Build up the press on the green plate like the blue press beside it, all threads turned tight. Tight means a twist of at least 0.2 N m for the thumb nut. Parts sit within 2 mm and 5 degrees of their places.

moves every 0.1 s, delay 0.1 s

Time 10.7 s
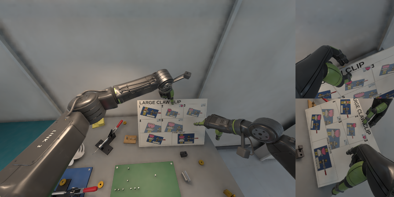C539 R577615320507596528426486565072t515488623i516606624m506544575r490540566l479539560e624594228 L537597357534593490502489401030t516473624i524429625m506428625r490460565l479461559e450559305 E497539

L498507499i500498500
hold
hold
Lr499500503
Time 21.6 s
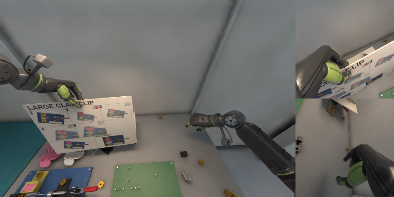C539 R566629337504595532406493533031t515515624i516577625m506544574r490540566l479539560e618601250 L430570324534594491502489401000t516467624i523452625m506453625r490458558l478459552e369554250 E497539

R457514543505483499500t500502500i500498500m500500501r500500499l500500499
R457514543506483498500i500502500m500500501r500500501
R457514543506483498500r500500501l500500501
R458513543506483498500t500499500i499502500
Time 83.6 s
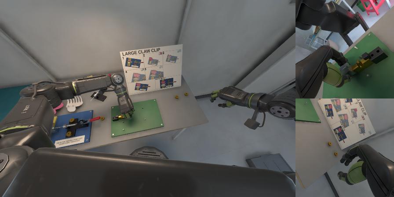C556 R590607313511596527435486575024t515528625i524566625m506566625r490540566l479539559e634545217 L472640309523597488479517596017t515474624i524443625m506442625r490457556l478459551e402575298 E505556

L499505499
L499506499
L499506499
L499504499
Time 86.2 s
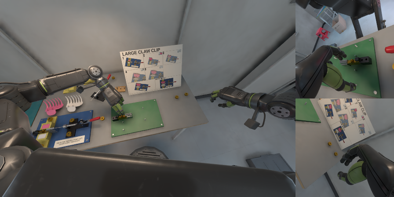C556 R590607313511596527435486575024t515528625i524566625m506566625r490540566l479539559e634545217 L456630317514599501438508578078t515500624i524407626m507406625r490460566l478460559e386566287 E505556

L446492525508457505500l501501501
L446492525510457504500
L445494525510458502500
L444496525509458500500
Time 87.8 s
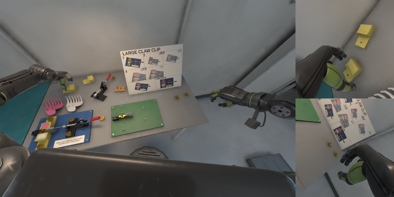C556 R590607313511596527435486575024t515528625i524566625m506566625r490540566l479539559e634545217 L357631366474597496513499401078t515500624i524407626m507407625r490460566l479461560e375558271 E505556

L489501506500491503500
L496500502500496502500
hold
hold
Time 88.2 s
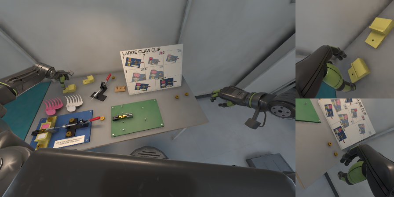C556 R590607313511596527435486575024t515528625i524566625m506566625r490540566l479539559e634545217 L352632369472596493526500403078t515500624i524407626m507407625r490460566l479461560e378560277 E505556

hold
hold
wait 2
L502499499
hold
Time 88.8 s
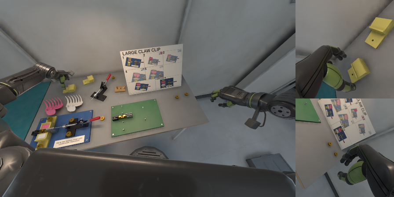C556 R590607313511596527435486575024t515528625i524566625m506566625r490540566l479539559e634545217 L353632369472596493526500403078t515500624i524407626m507407625r490460566l479461560e379561277 E505556

hold
hold
L500505501t500495500i500504500m500505500
L500513502500501500500
L500522502i500504500m500505500
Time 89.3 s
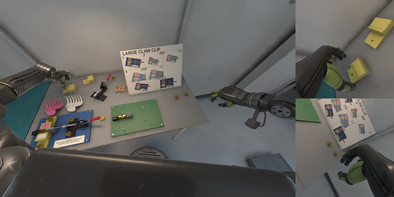C556 R590607313511596527435486575024t515528625i524566625m506566625r490540566l479539559e634545217 L353633370472596493526500403077t515499625i524408626m507407626r490460566l479461560e379561278 E505556

L499526502i499500500m500501500
L500524501t500494500i500503500m500503500r500500498l500499498
L500516500t500498500i500501500m500501500r499500500l500500499
L500507499t500494500i500503500m500504499r500500499l500500499
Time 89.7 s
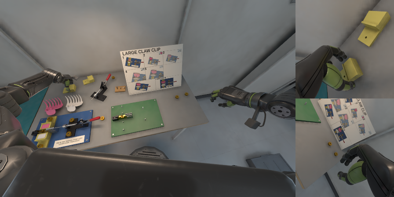C556 R590607313511596527435486575024t515528625i524566625m506566625r490540566l479539559e634545217 L353644370472596492525500403068t515494625i523411626m507412626r490460566l479461560e383566281 E505556

Lt500501500i500500499m500499500r500500501l500500501
Lt500502500m500499500
Li500499500
L500499499
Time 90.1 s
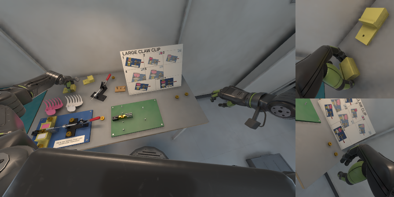C556 R590607313511596527435486575024t515528625i524566625m506566625r490540566l479539559e634545217 L353646371472596493525500403064t515492625i524413625m506413625r490460566l479461559e383568282 E505556

hold
L500499499
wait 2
Lt500495500i500505500m500505500
hold
Li500505500m500505500
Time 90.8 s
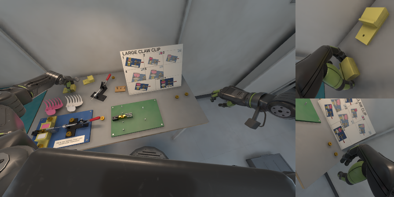C556 R590607313511596527435486575024t515528625i524566625m506566625r490540566l479539559e634545217 L353646371472596493525500403064t515493625i524413625m506414625r490460566l479461560e383568282 E505556

Lt500496500i500505500m500505500
Lt500496500i500505500m500505500
Li500505500m500505500
Lt500502500i500505500m500502500
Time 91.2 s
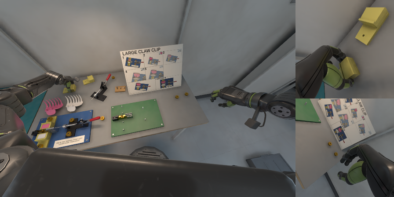C556 R590607313511596527435486575024t515528625i524566625m506566625r490540566l479539559e634545217 L353646371472596493525500403052t515488625i524421625m506421625r490460566l479461560e383568282 E505556

Lt500497500i500501500
Lt500491499i500502500m500503499r500500498l500500498
Lt501485498i499504499m500505498r500500497l501500497
L500494499i499505499
L500485499t501486499i499508499m500508499r500500497l501499497
L507473495500504500500t500487499r500500497
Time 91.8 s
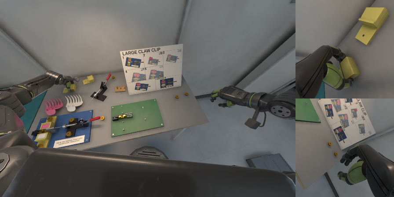C556 R590607313511596527435486575024t515528625i524566625m506566625r490540566l479539559e634545217 L353646370472596493525500403050t516486624i523421625m507421625r490460564l479461557e383567282 E505556

L520464489500509498500l500500498
L534466482501515497500i500507499r500500497l500500498
L548478475502521496500e480480465
L556488472503524495500r500499497l500499498
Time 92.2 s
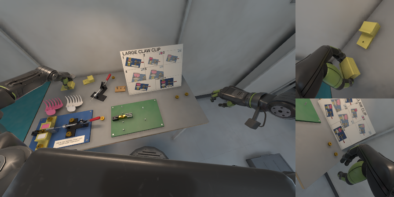C556 R590607313511596527435486575024t515528625i524566625m506566625r490540566l479539559e634544217 L360634367473596497513500401049t515487625i524423625m507423626r490460560l479460554e376560272 E505556

L558491471502525496500
L559492471502526497500
L559493471503526497500t501485498r500499498l500499498
L558495470503525498500
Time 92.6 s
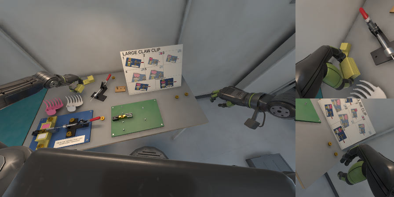C556 R590607313511596527435486575024t515528625i524566625m506566625r490540566l479539559e634545218 L384630355479597510476504403049t515487625i524423625m507423626r490459558l479459552e370555259 E505556

L558496471502525499500
L559499471501526500500t501486498m499507498r499499499
L558501472501525501500
L558504472500525502500
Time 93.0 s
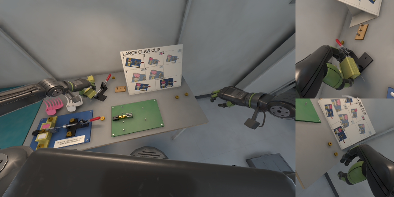C556 R590607313511596527435486575024t515528625i524566625m506566625r490540566l479539559e634545218 L406628345485597519446508416049t515487625i524423625m507422626r490458556l478458551e369553253 E505556

L559506472499525502500
L558507472499524503500
L557508472500524503500e507509522
L556507473500524503500
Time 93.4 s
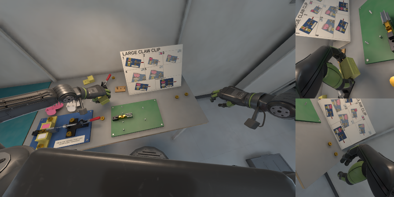C556 R590607313511596527435486575024t515528625i524566625m506566625r490540566l479539559e634545218 L434631331490596525417505445049t516487624i524423625m506423625r490458556l478458551e370556257 E505556

L554506474500523504500
L544508478500518503500
L526509487500511501500
L511508493500505500500
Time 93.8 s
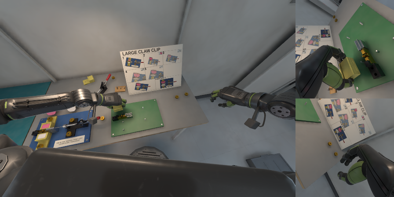C556 R590607313511596527435486575024t515528625i524566625m506566625r490540566l479539559e634545218 L456634321493596528403500475049t516487624i524423625m506423625r490458556l478458551e374561269 E505556

L504504497500502500500
L501501499
hold
hold
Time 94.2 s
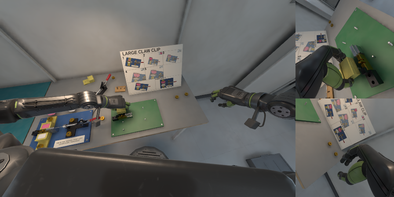C556 R590607313511596527435486575024t515528625i524566625m506566625r490540566l479539559e634545218 L460636319494596528402500480049t516487624i524423625m506423625r490458556l478458551e375563271 E505556

hold
L500500494502502501500
L500501491504503501500
L500502493
L500503497502500500500
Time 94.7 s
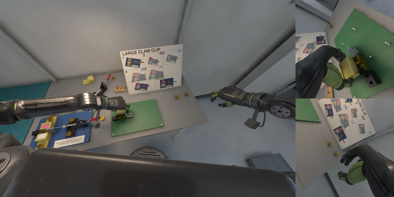C556 R590607313511596527435486575024t515528625i524566625m506566625r490540566l479539559e634545218 L460637317494595531402500482049t516487624i524423625m506423625r490458556l478458551e375563270 E505556

L500502499501500500500
L500503499
L500505499
L500508499t499486498r500499500
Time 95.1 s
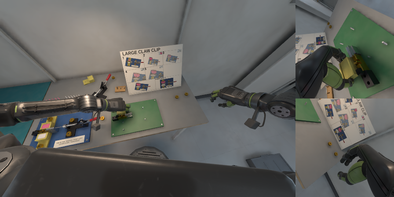C556 R590607313511596527435486575024t515528625i524566625m506566625r490540566l479539559e634545218 L460639317494594532402500482049t516487624i524423625m506423625r490458556l478458551e375564270 E505556

L499510500
L499510499
L500506499
L500503500
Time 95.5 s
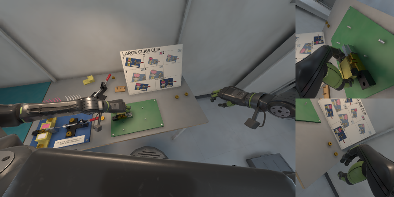C556 R590607313511596527435486575024t515528625i524566625m506566625r490540566l479539559e634545218 L460643317494594532402500482049t515487624i524423625m506423625r490457556l478458551e376566270 E505556

hold
hold
hold
Rt500488500i500512500m500512501 Lt500493500i500503500m500503500
Rt500476500i500523500m500523501 Lt499500500i500501500m500501500
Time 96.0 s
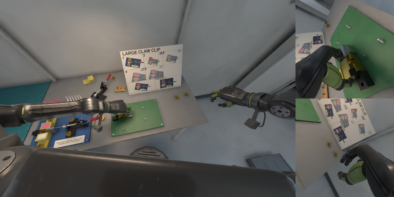C556 R590607313511596527435486575024t515528625i524566625m506566625r490540566l479539559e634545218 L460644317494594532402500482049t515487624i524423625m506423625r490457556l478458551e376567271 E505556

Rt500475500i500525500m500525500 Lt500502500i500498500m500498500
Lt500504500i500496500m500496500
Lt500507500i500491500m500490500r500501502l500501501
Lt500506500m500492500r500500504l501503503
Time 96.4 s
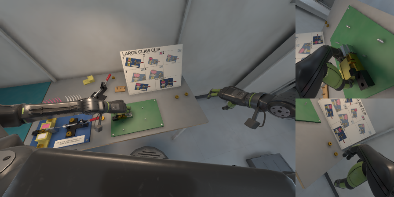C556 R590607313511596527435486575074t515503625i524592626m506591625r490540566l479539559e634545218 L460644317494594532402500482054t515490624i524421625m506421625r490457556l478458551e376567271 E505556

Lt500502500r500501505l501502505
Lt500499500r500503505
R496499501 L500495499r500503504l500500502
R488500505500498500500 L500487499r500502503l500499503
